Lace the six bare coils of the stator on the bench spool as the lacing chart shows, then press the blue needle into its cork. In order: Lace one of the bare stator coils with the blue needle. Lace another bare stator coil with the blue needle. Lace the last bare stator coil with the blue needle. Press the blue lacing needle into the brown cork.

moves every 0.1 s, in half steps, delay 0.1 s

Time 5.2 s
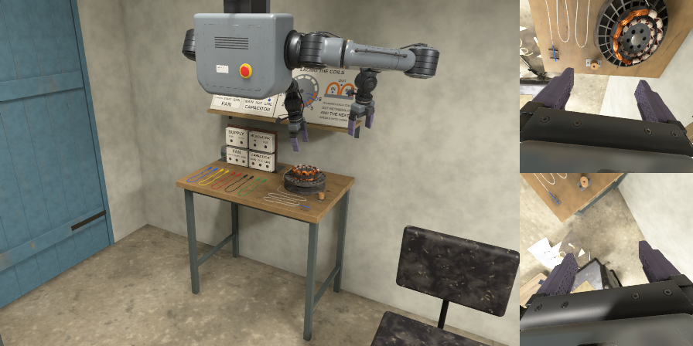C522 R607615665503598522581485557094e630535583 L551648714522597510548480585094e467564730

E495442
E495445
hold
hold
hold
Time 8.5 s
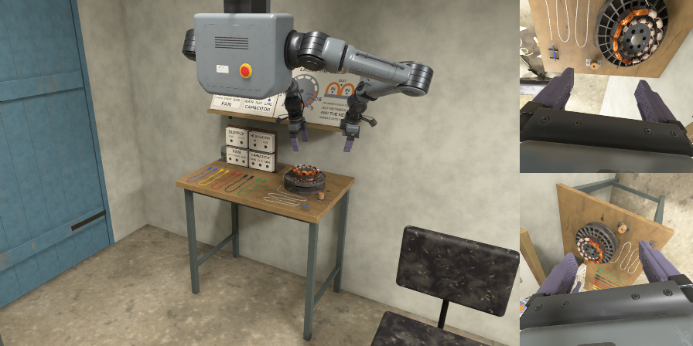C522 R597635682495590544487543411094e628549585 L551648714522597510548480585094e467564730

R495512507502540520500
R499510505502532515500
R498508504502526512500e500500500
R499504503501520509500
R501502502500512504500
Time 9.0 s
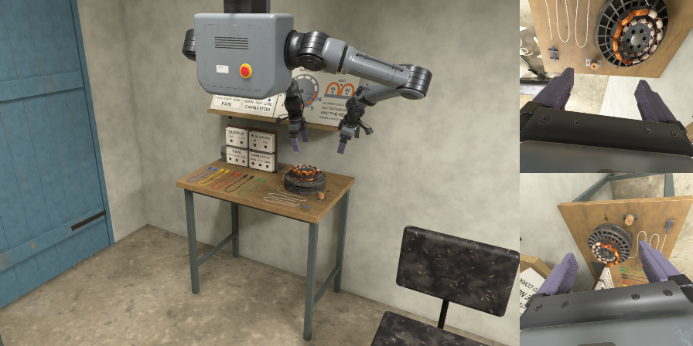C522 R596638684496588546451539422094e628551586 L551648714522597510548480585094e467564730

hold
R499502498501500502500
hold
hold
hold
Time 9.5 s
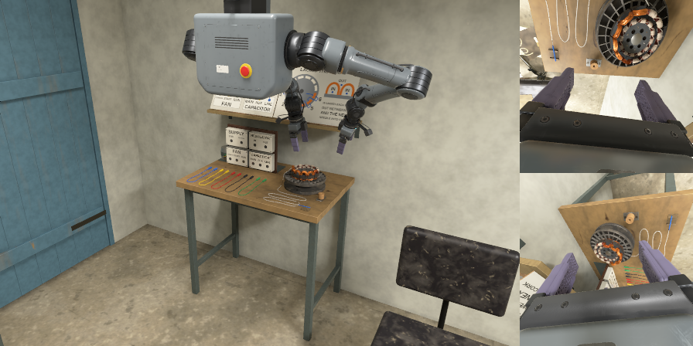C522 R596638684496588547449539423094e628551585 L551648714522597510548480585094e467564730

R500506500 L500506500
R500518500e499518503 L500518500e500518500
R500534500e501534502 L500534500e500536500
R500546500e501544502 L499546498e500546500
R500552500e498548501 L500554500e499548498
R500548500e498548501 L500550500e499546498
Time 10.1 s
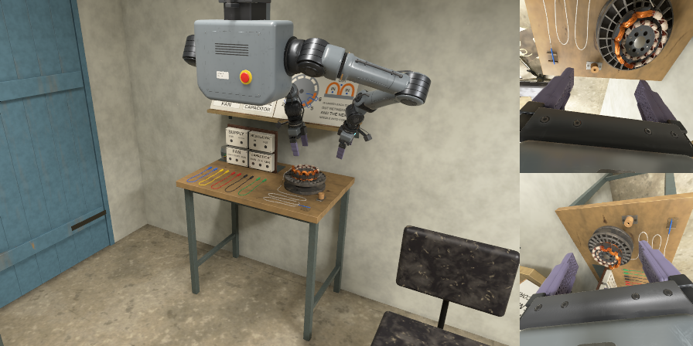C522 R596647684496588547449539423094e627561586 L551657714522597510548480585094e467574730

R500542500e500542500 L499542498e500542500
R500540500e501542502 L500540500e500540500
R500540500e500542500 L500540500e500542500
R500532500e500538500 L500532500e501538502
R500518500e502526499 L500518500e499524503
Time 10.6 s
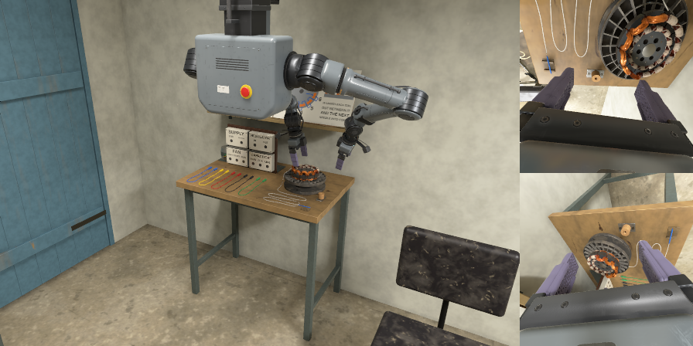C522 R596658684496588547449539423094e627570586 L551668714522597510548480585094e467583730

hold
hold
R500500500
hold
R500500500500500500460 L500500500500500500460
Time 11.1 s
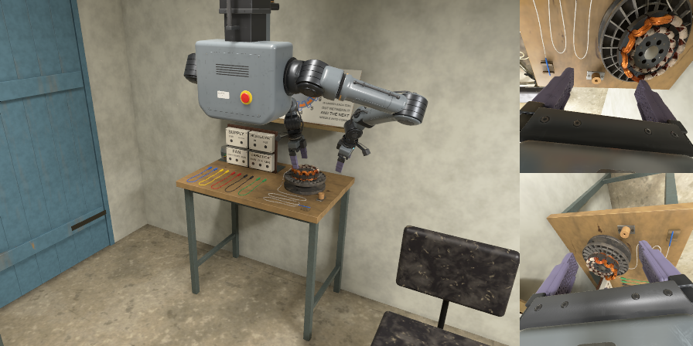C522 R596660684496588547449539423094e628573585 L551670714522597510548480585094e467586730

R500500500500500500460 L497512486497500499460
R500500500500500500460 L492532461492500498460
L485546446487500498500
R500502500500500500465 L486548443487500498460
L487546445488500495460
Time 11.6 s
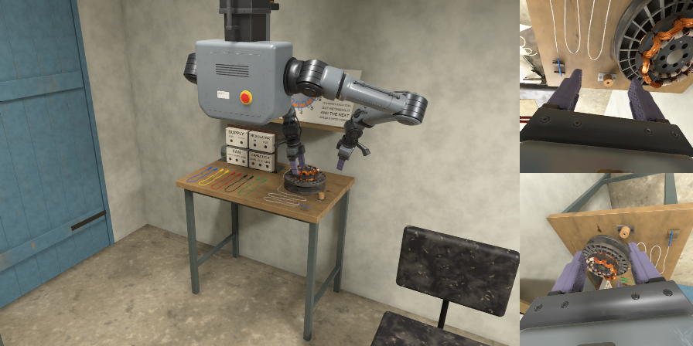C522 R596660684496588547449539423050e628573586 L548679704523597503548486587057e465593727

R500500500 L487546445488498495473
L485548446487498498500
L487548445487500498500
L487546445486500496500
L485544446488500495500e486526483
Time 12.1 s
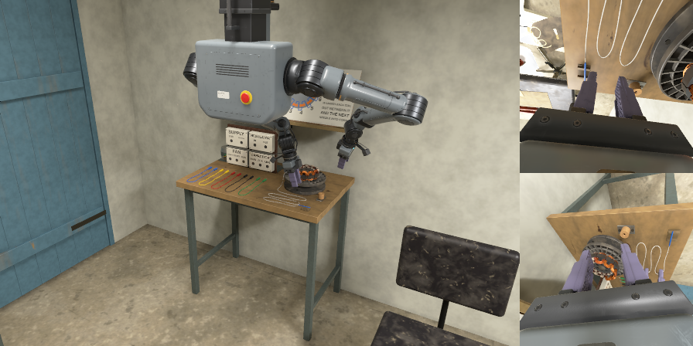C522 R596660684496588547449539423044e628573586 L545691690526596492547495588030e461600723

L489538456491500496500
L492526470493500500500
L496514484496500500500
hold
hold
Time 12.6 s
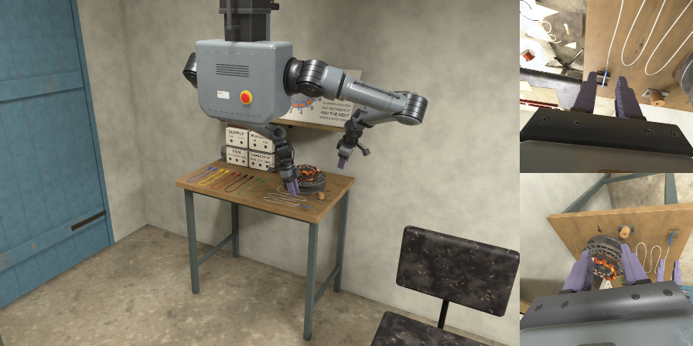C522 R596660684496588547449539423044e628573585 L542699681527595486547500588030e459606720

L500500500
L500500500500500500486
L505510497500496500500
L510524494500492500500
L516534491500492500500
L517536493500490500500
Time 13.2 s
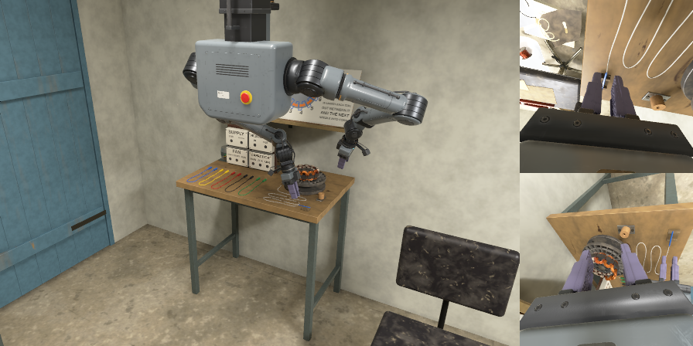C522 R596660684496588547449539423044e628573586 L544702681528595487543500590016e460607718

L513532495500492500500
L507526496
L503524498499498498500
L502522499
L500516500
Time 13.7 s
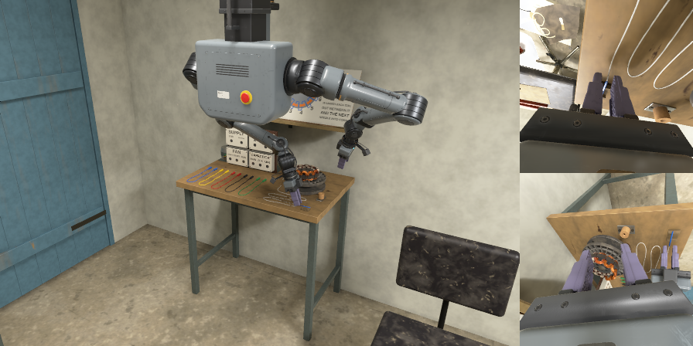C522 R596660684496588547449539423044e628573586 L546710679529595487539501592016e463611713

L500510500
hold
hold
L500500500500500500484
hold
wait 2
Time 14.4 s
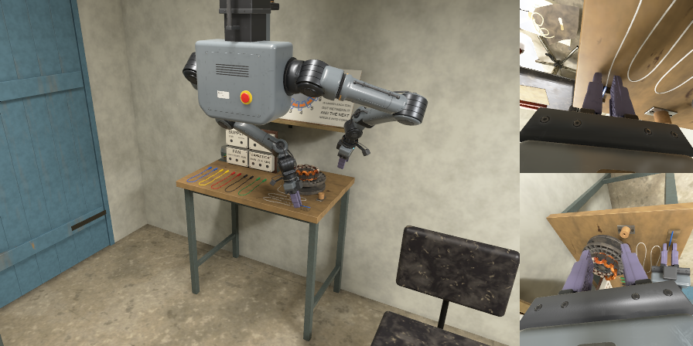C522 R596660684496588547449539423044e628573585 L546712680529595487539500592014e463612712

hold
hold
hold
L498484501
L495458503e491484521
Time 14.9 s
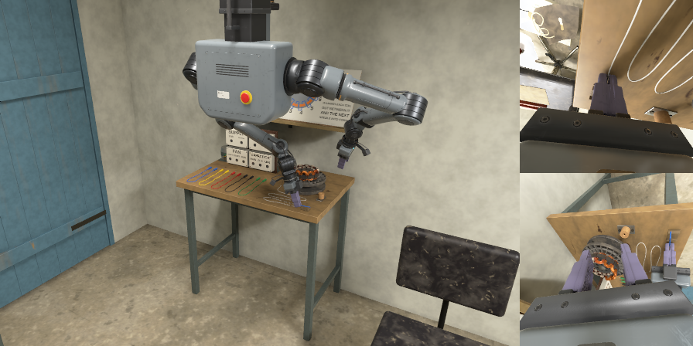C522 R596660684496588547449539423044e628573585 L547712680529595487539500592003e463612712

L476442511e473476534
L453436522e449474543
R481504520496496498500 L434440533e431472544
R457510550494490494500 L428444543e424466544
R442512572495488491500 L432456562499498498500e421462539
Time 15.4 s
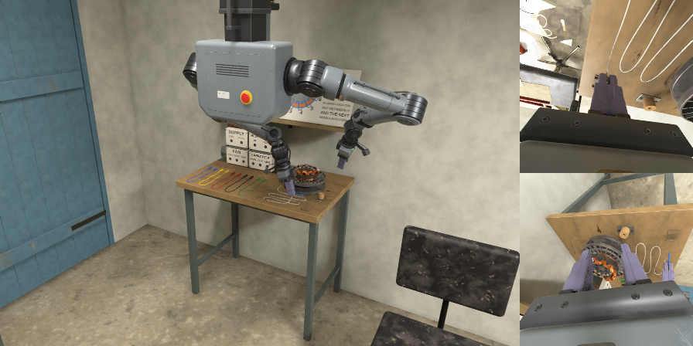C522 R595660685496589546450538422044e628575588 L537697684529595488539500592003e452606721

R439514574494488490500 L442472579500494496500
R438512572494488490500 L454486589499492494500
R440512571494486490500 L464496594498492492500
R440512573494486490500 L469500598497492490500
R441514573494488490500 L469502599497492490500
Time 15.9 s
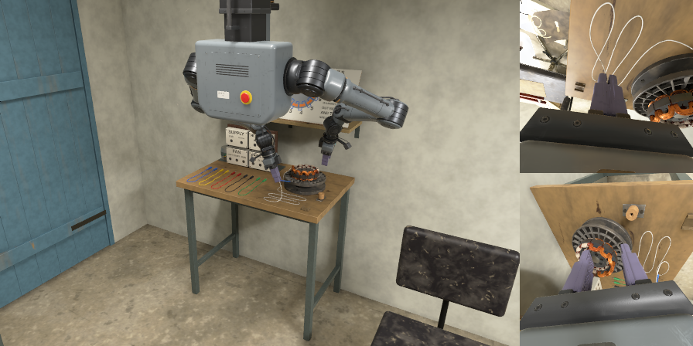C522 R578664706499591541464538415044e621585616 L523690706534593488534499594003e431596729

R440514571494488490500 L470502600498492492500
R440512571494488490500e439504599 L469502599498492492500
R442514572493486488500e433498596 L472502599498492492500
R442518572493484488500e425498591 L470502600498490492500
R452524565495488491500 L482504593498492492500
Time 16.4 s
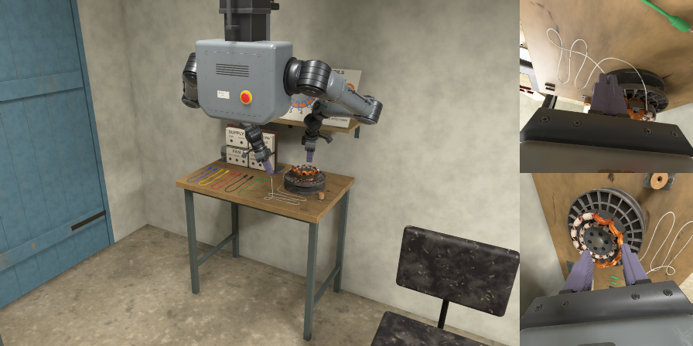C522 R560668728504594534481535408044e601588649 L514691736543590489526500597003e420590730

R465534552497494495500 L504508583498492492500
R483542539 L532512551
R495550528 L554516513e556510505
R502544515502500499500 L553514493
R501528506 L534508492
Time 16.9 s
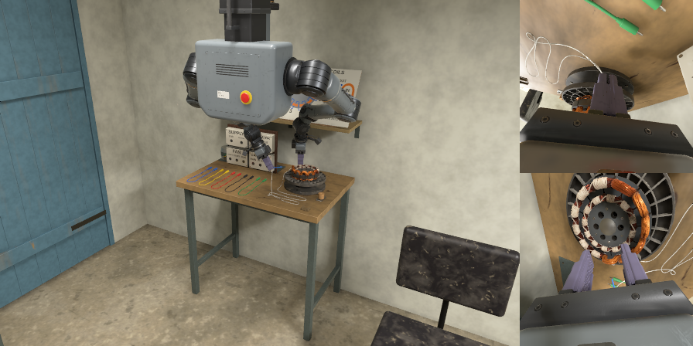C522 R554678740506594532486533407044e590590658 L518693751547587489521500598003e428592731

R499512503 L512504498
R501504502500500500500
L502500499
hold
hold
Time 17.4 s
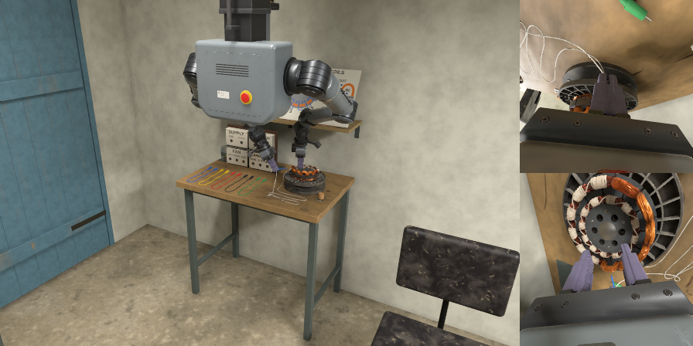C522 R554682741506594533487533407044e588591658 L523695750547588490521500598003e432593731

hold
R498502501500500500470 L514498497
R499504503 L530498492500498500500
R501506502 L533496490
R502508503 L530496492
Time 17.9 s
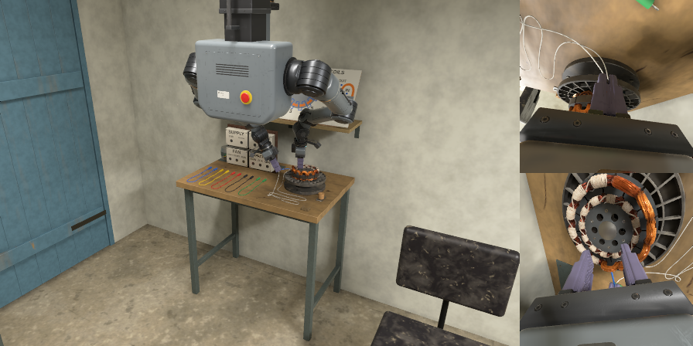C522 R554683741506594533487533407044e587592658 L528694748547588490520500598003e436594731

R500510504 L526496497
R500510504 L528494496
R500514504 L527494494
R500516504 L527494494
R500516504501498502500 L527496494
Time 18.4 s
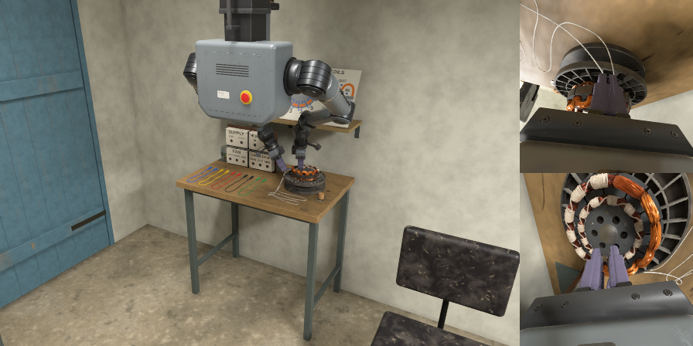C522 R554686743506594533487533407014e585592659 L535693747547588490520500598003e441594731

R501514506 L525496495
R502510503 L518496495
R499506503 L506498499
hold
hold
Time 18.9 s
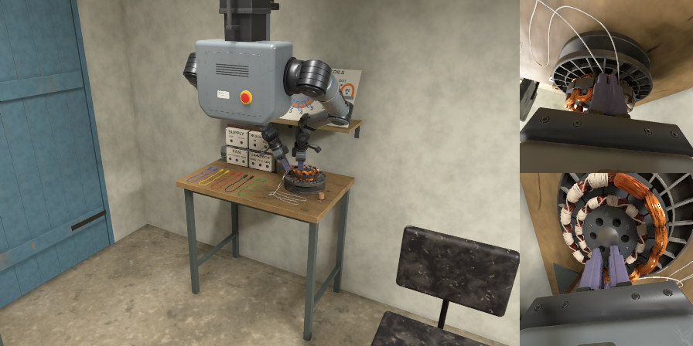C522 R554689744505594533487533407014e584594659 L539692746547588490520500598003e445594730

R500500500500500500486
hold
L500500500
hold
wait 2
L502500499500500500511
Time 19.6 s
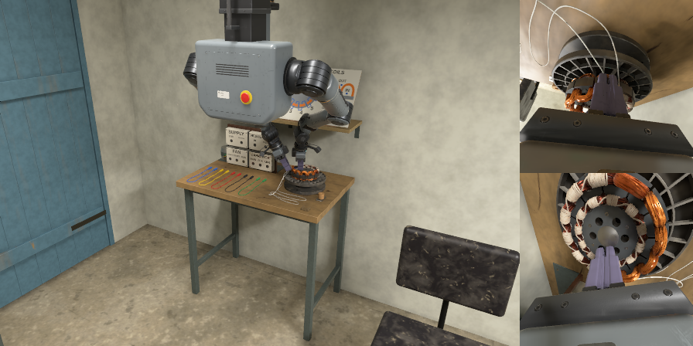C522 R554689743505594533487533407002e583594659 L539692746547588490520500598003e445594730

hold
hold
L500500500
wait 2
R502498499499500498500 L498498501
R516492496498500492500 L489486501
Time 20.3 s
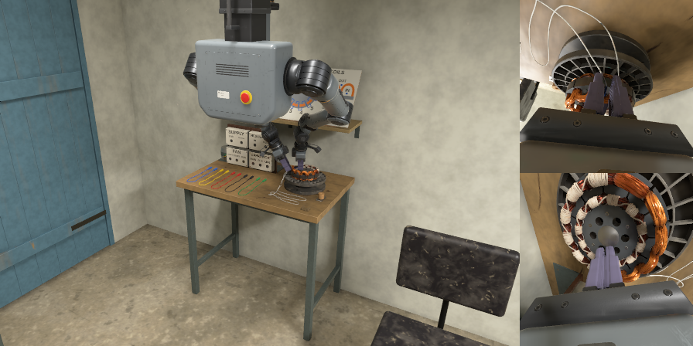C522 R554689744505594533487533407002e583594659 L539692746547588490520500598014e445595730

R529486495499500487500 L481474504500500500514
R534482495498500485500 L478470501500498500500
R528478493497500486500 L478472494500494500500
R516470496 L478480482500484500500e455492503
R499468498500496500500 L480484472500474500500
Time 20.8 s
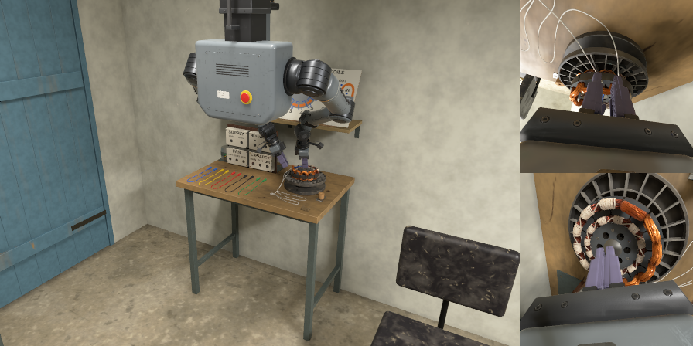C522 R561685742515594531491533406002e586591660 L535686746548588491518500598024e437592732

R480480498500484507500 L481486467500470500500
R467494498499474514500 L482488469500472500500
R461502500501470518500 L490494483500482500500
R459504501503470517500 L497498495
R475504501501482511500
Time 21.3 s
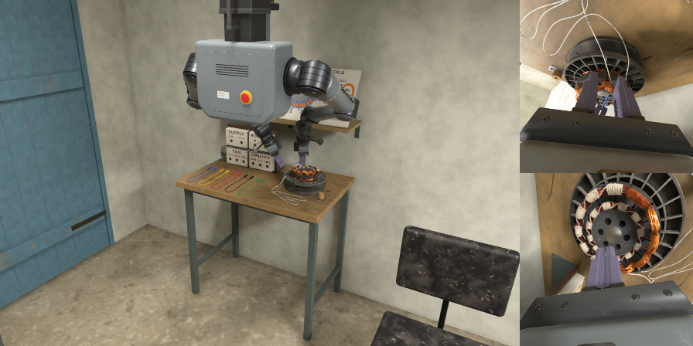C522 R553681742500594533507533406002e590589658 L530682739548588503494500600028e427593730

L500500500
R500500500500498500500
hold
hold
hold
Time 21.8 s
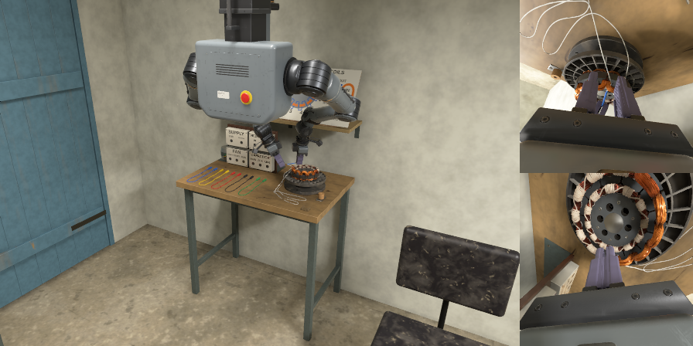C522 R551681742495594534511534407002e590589658 L530682739548588503494500600028e427593730

hold
L511502503500500500486
L525506507
L530506508
L526506506
L516504504500498500500
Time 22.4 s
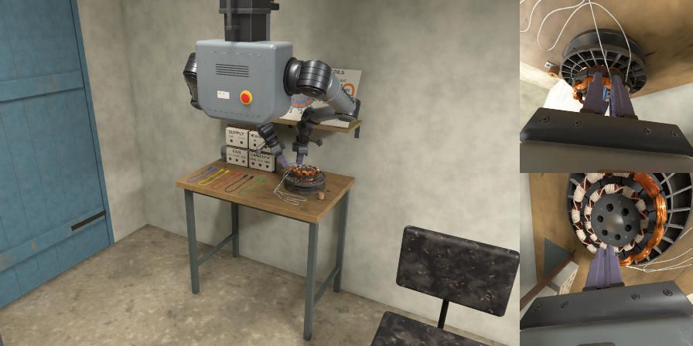C522 R552681742495594533511534407002e590589658 L535683740548588503495500600014e431594730

L508502502
L503500501
hold
L500500500500500500486
L500500500
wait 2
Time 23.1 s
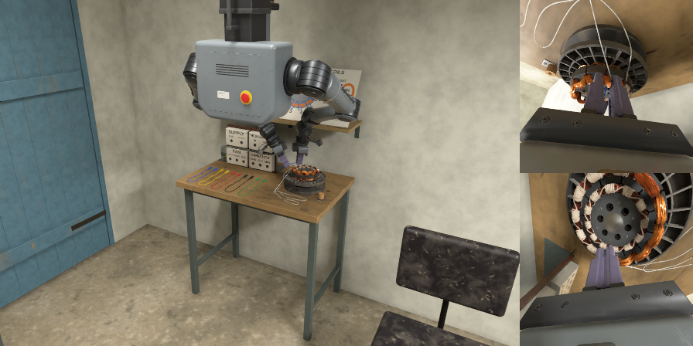C522 R551681742495594534511534407002e590589658 L537684740548588503494500600014e434595730

hold
hold
R500500500500500500517
hold
hold
hold
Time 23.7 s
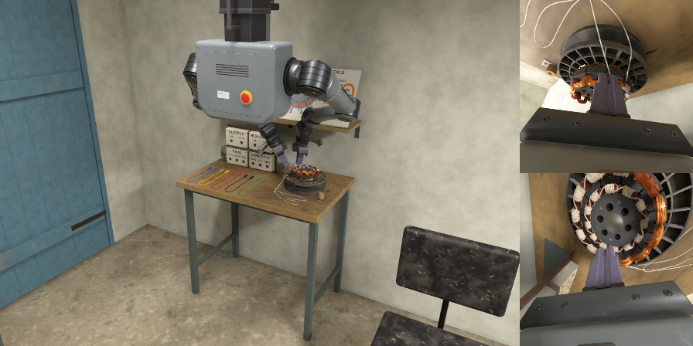C522 R551681742495594533511534407007e590589658 L537684740548588503494500600003e434595730

R500498500500500500524 L495500499
R502494499 L466500497
R503490498500496500500 L434498497
R503494494500488500500 L417496497
R506502490500482500500 L416496495e428476495
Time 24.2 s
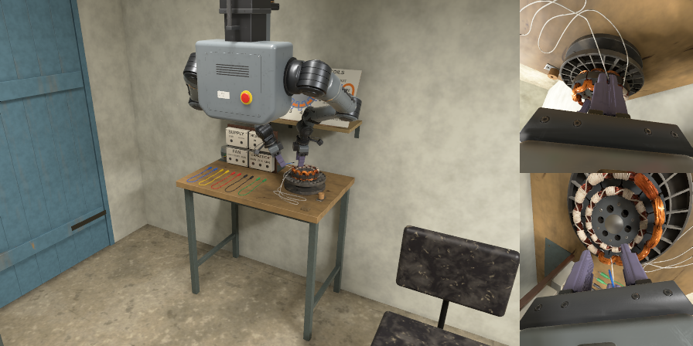C522 R552679741494594533514534407044e592588657 L527683740548588503494500600003e422593729

R512506489501480497500 L412492495506500506500
R510508490501478497500 L400488495510498510500
R507508489500478500500 L393486494511498512500
R507506489500482500500e512488498 L391486495512498514500
R508504493499488498500 L395484493512498514500
